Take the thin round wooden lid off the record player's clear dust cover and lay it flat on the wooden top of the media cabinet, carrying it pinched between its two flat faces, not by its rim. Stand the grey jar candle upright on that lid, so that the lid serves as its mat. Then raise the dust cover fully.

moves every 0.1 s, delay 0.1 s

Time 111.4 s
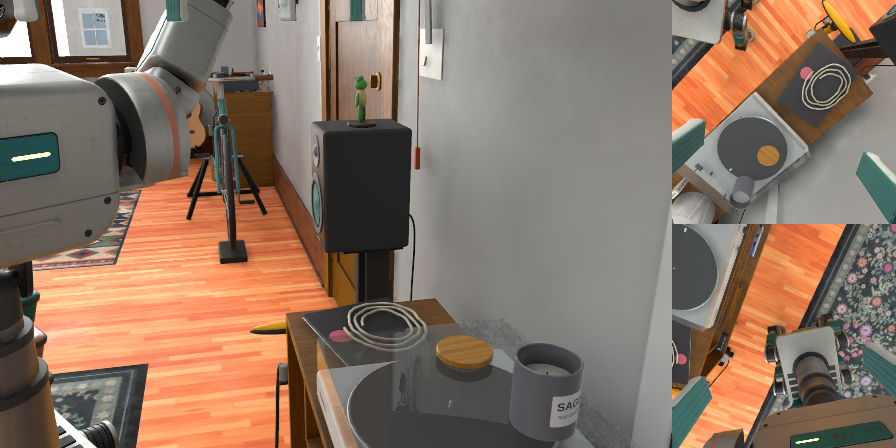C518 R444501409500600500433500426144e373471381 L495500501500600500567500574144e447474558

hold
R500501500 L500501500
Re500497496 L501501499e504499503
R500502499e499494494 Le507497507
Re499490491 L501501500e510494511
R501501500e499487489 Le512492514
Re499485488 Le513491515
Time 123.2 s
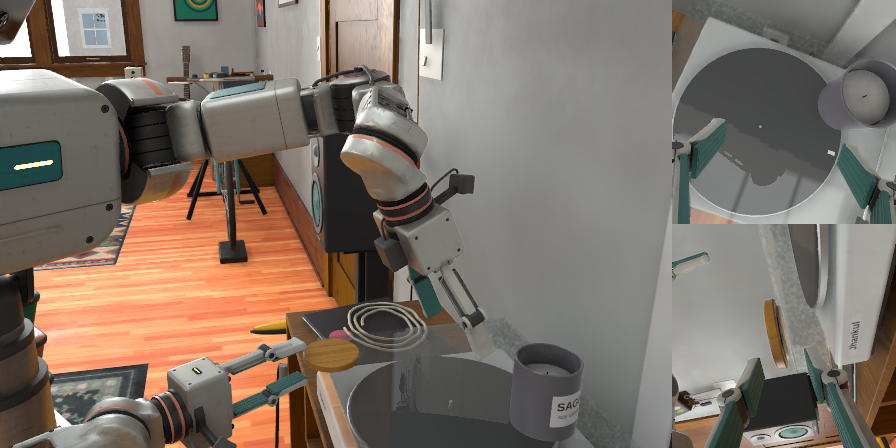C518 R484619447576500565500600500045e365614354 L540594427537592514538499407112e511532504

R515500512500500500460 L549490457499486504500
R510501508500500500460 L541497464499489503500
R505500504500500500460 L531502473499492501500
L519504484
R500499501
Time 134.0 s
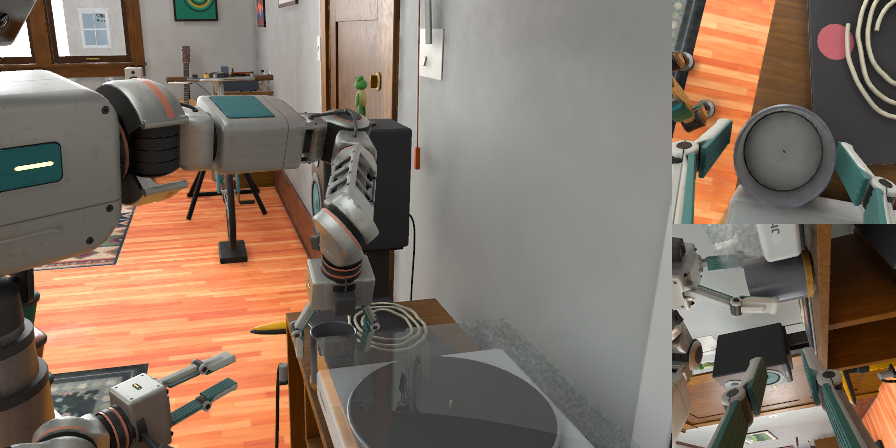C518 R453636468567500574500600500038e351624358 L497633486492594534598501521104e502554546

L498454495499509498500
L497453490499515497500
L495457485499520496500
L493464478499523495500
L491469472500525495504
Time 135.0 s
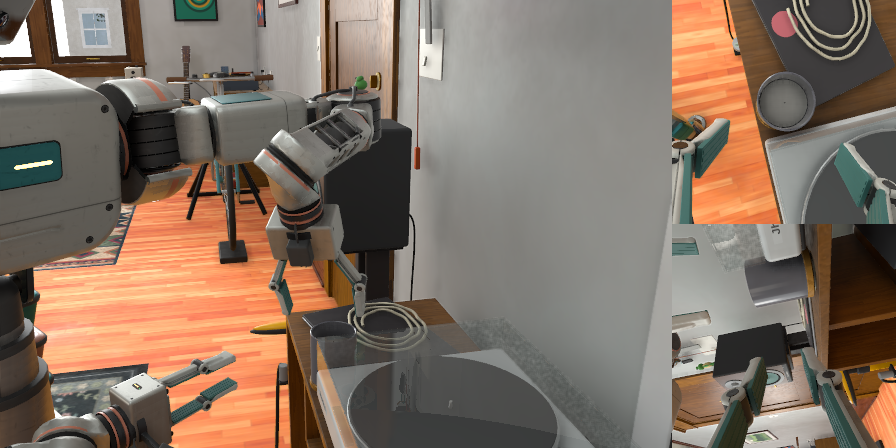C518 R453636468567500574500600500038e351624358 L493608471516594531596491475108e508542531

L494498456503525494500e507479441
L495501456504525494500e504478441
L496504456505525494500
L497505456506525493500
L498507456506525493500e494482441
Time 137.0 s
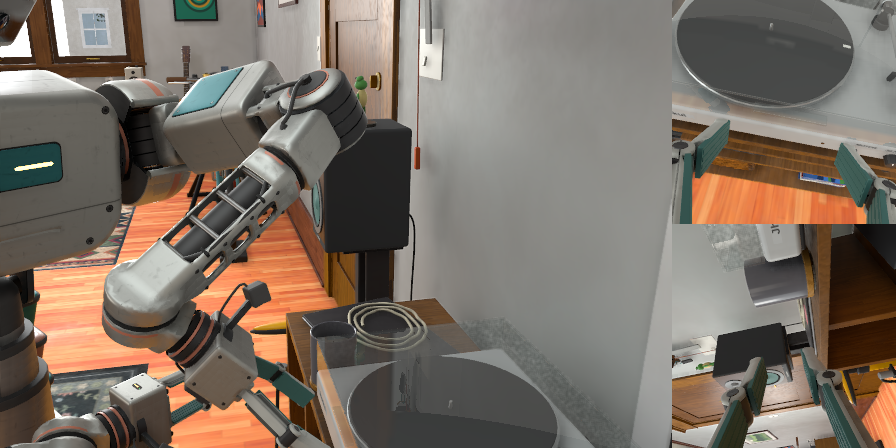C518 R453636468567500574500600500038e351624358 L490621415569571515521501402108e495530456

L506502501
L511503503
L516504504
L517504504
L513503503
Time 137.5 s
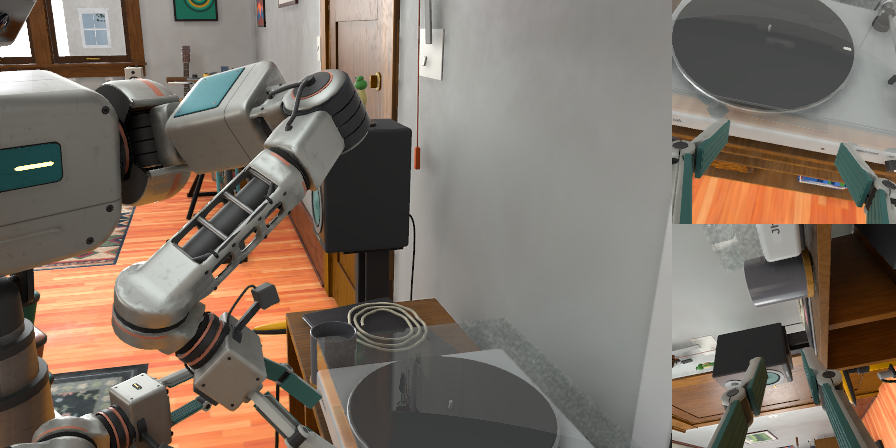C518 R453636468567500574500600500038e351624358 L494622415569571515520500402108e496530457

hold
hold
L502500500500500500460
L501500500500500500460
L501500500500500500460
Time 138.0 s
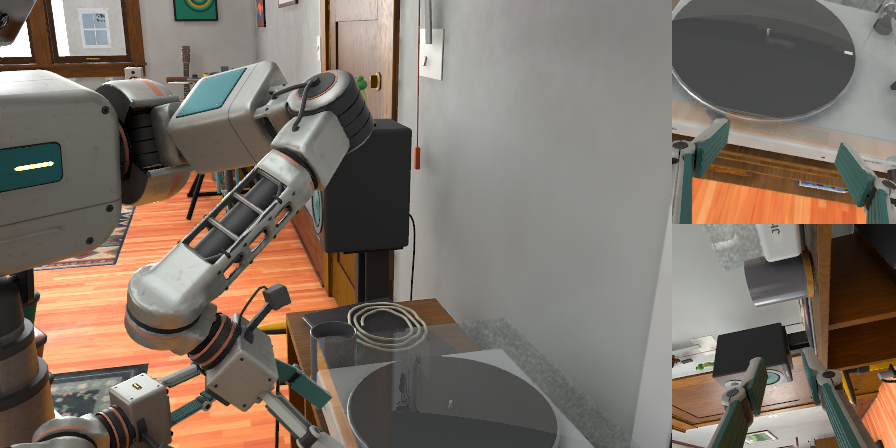C518 R453636468567500574500600500038e351624358 L496623416569571515520500402108e498530460

L500500500500500500460
L500500500500500500460
L500500502500499500490
L500500502500499500490
L500500502500499500490
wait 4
L500493502
L501485502500499501500
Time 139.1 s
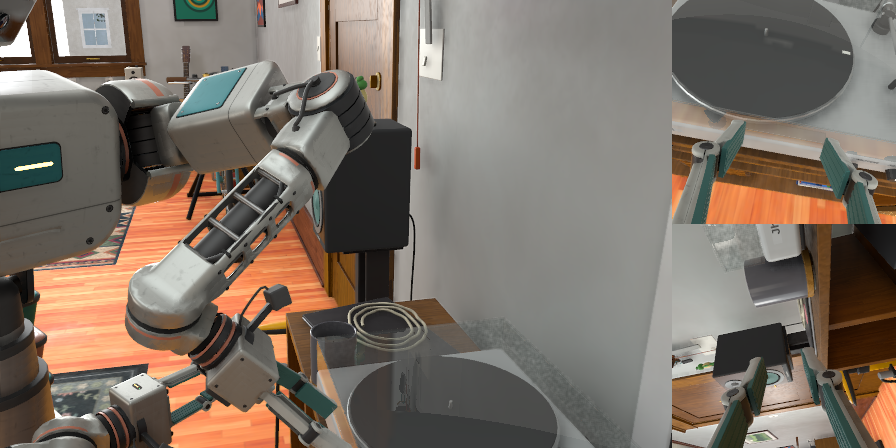C518 R453636467567500574500600500038e351624358 L496623415569571514520500402079e498530460

L504471503500499502500
L506459503500499503500
L510450504500499503500
L514444505500499504500
L518441505500499504500
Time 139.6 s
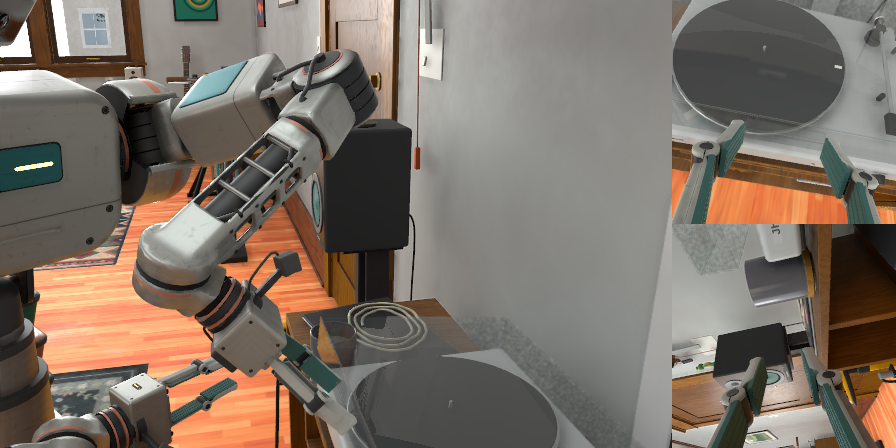C518 R453636467567500574500600500038e351624358 L498611416565575513520500402079e499524466

L522440506500499504500
L526441507500499503500
L529441507500499503500
L533443508500499503500
L536445508499499504500
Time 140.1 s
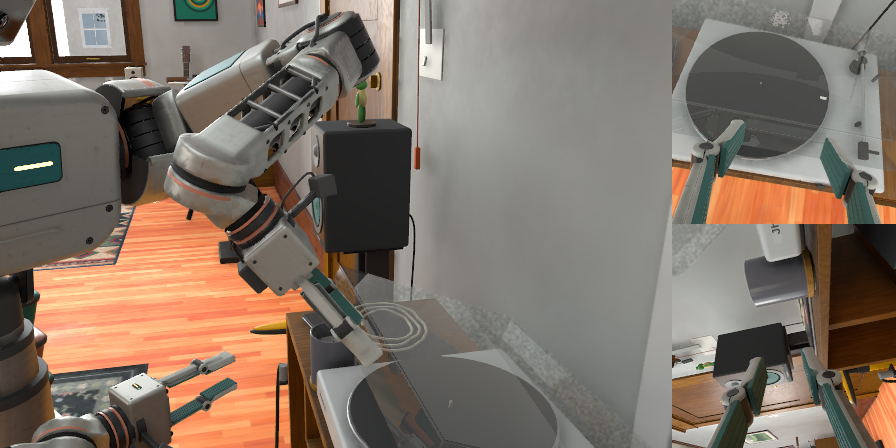C518 R453636467567500574500600500038e351624358 L506589417560579512520500402080e501511481

L539448509499499504500
L541450509499499504500
L544453510499499504500
L547455510499499504500
L550458511499499504500
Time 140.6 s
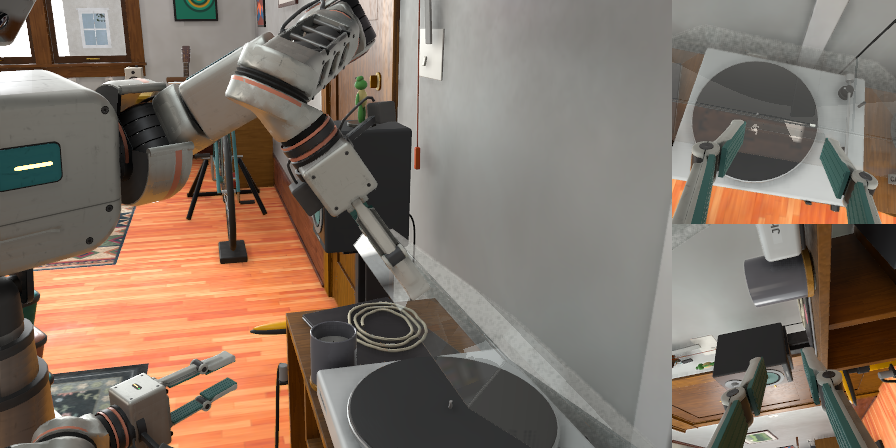C518 R453636468567500574500600500038e351624358 L519571420555583511519500402079e500504494

L552461511499499503500
L552465511499499503500
L550470511499499503500
L545476510
L537482508500499502500
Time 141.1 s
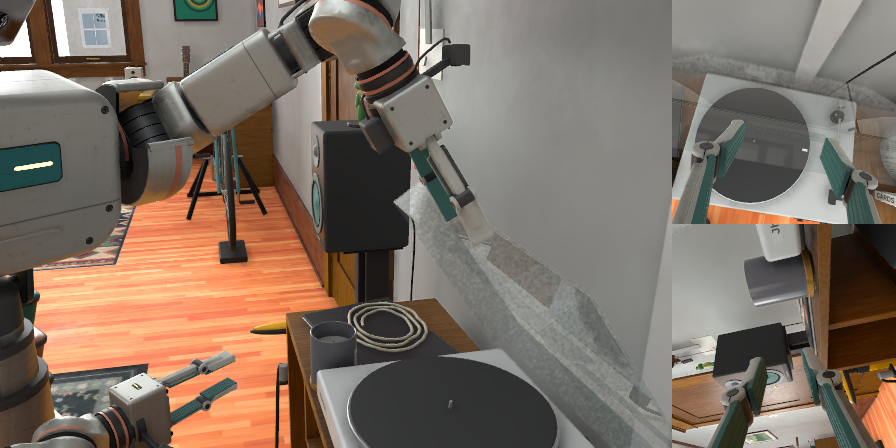C518 R452636468567500574500600500038e351624358 L538555424549587510519500402079e499501502

L528488506
L520492504
L513495503
hold
L506498501500499499500
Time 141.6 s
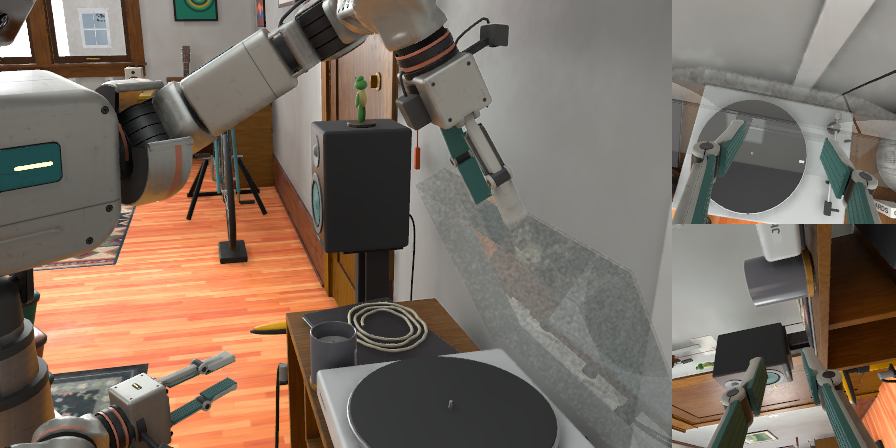C518 R452636468567500574500600500038e351624358 L546551426547588509519500402079e499501502

hold
hold
hold
L506499501500499498529
hold
hold
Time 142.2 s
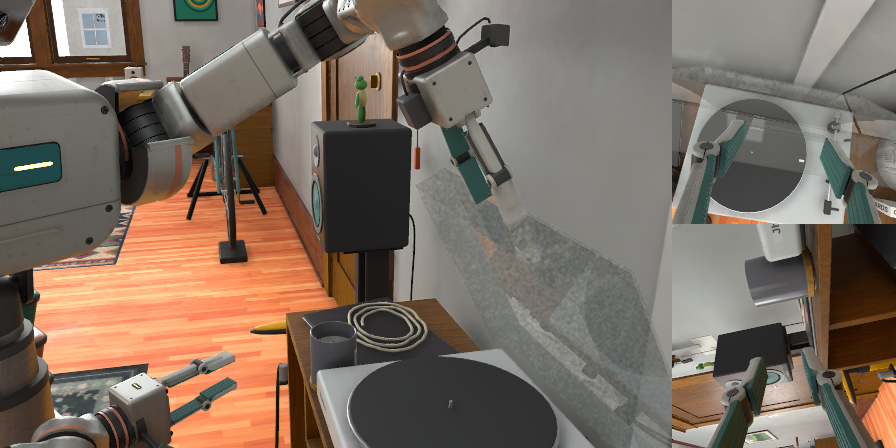C518 R452636467567500574500600500038e351624358 L546551426546588509519500402079e499501502

L505499501
hold
hold
L496497500
L491491499
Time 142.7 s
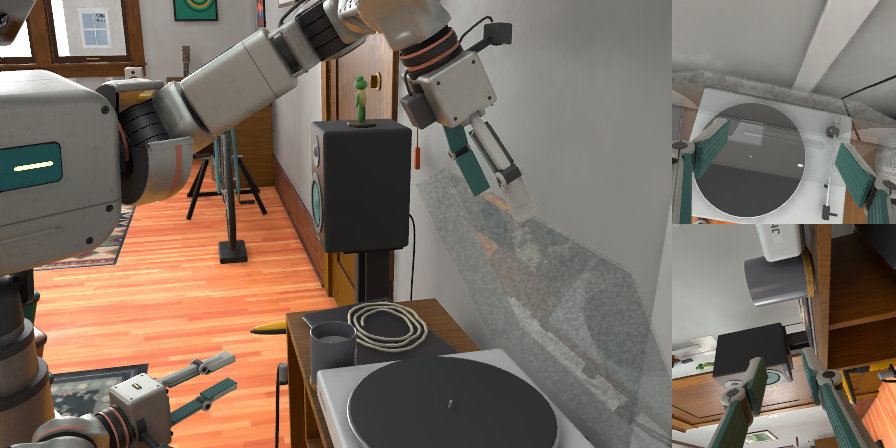C518 R453636468567500574500600500038e351624358 L548551426547587510520500402109e499501502

L478487498
L462487499
L448491501
L439496504
L440499505
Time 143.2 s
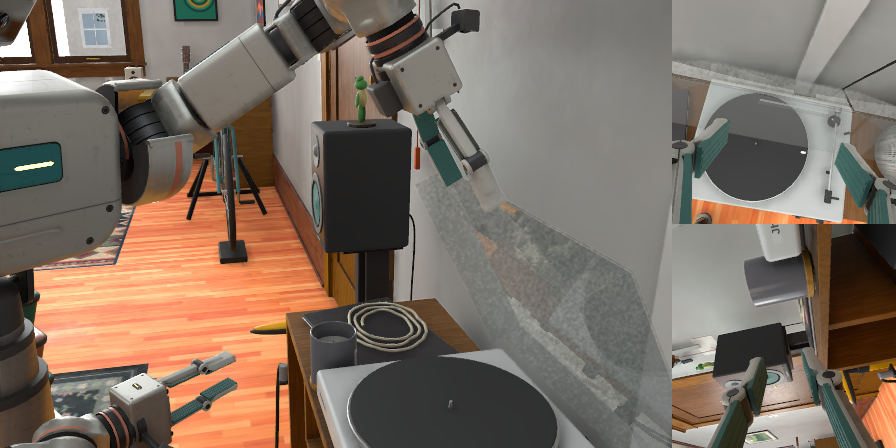C518 R453636468567500574500600500038e351624358 L536547426548587509520500402109e497497503

L449500505
L464501504
L479501503
hold
hold
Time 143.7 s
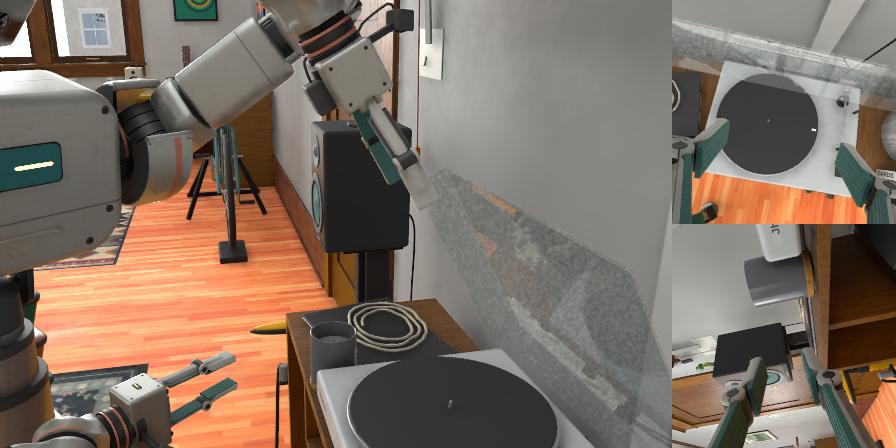C518 R453636468567500574500600500038e351624358 L520547428548587510520500402109e495494505

hold
hold
hold
hold
hold
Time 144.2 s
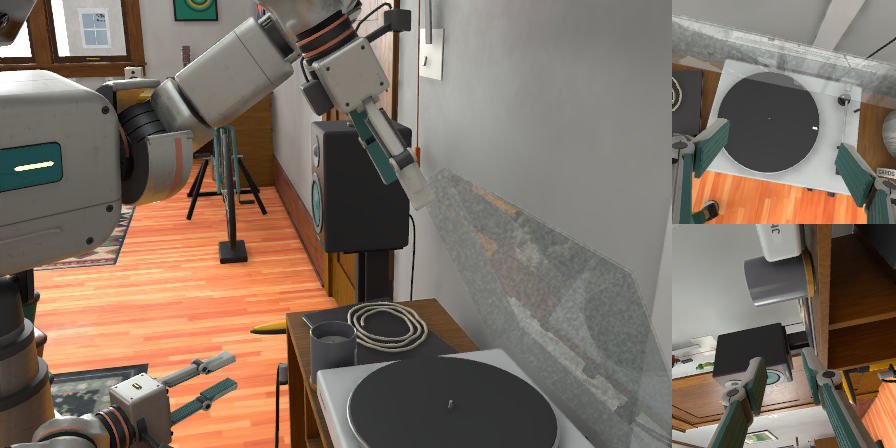C518 R453636468567500574500600500038e351624358 L520547428548587510520500402109e495494505

hold
hold
hold
hold
hold
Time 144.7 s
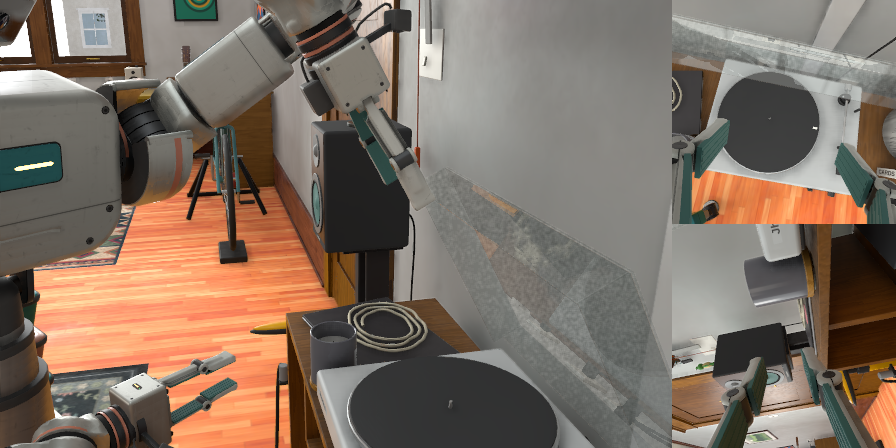C518 R453636468567500574500600500038e351624358 L520547428548587510520500402109e495494505

done
